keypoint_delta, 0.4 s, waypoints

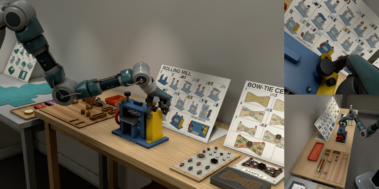R 64 522 1415, 0 100 -1, 74 1 67, 75, tips 15 1 124, 24 91 125, 6 91 125, -10 41 62, -21 39 57. Base. Camera 648, 0 29 96, 100 0 0

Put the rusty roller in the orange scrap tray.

R500470500504500503497500497t500500500i500500500m500500500r500500503l500500502
